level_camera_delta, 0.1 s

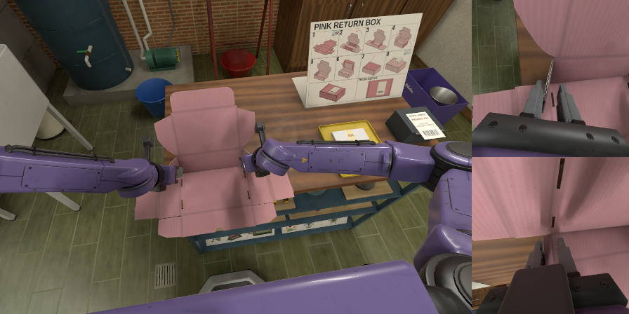R 38 621 378, -27 86 44, -92 -9 -38, 26. L -193 621 343, 17 83 53, 98 -12 -13, 26. Base. Head -9 57. Camera 1489, 0 84 54, 100 0 0

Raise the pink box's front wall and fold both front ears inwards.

R513458478502500499500 L492460474501499499500 B500500500
